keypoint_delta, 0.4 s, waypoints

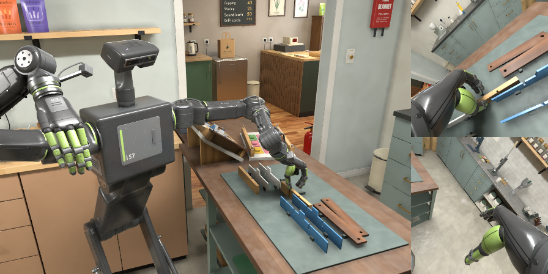R -294 290 646, 0 100 1, 65 0 -76, 96, tips 15 -12 123, 21 106 124, 4 106 125, -13 107 122, -28 104 102. L 317 613 1060, 0 100 0, -95 0 -33, 23, tips 15 -28 125, 24 -66 125, 6 -66 125, -10 -41 66, -22 -39 59. Base. Camera 687, -1 36 93, 100 3 0

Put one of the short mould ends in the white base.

R500500500t500500500 L500531500504500502496500499t500500500i500500500m500500500r500500500l501501499 B500500500
